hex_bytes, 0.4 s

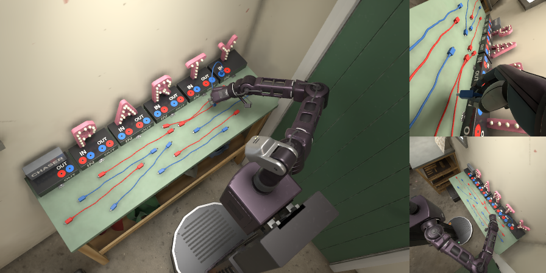R 189 1345 793, -18 92 35, -93 -4 -36, 1, tips 13 31 104, 21 52 106, 5 39 103, -8 36 47, -18 35 43. Base. Camera 2285, 10 90 42, 99 -11 0

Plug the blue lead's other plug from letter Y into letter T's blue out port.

8A09688538B5B64945FFF800800800800800800800800800800800800800800800800800800
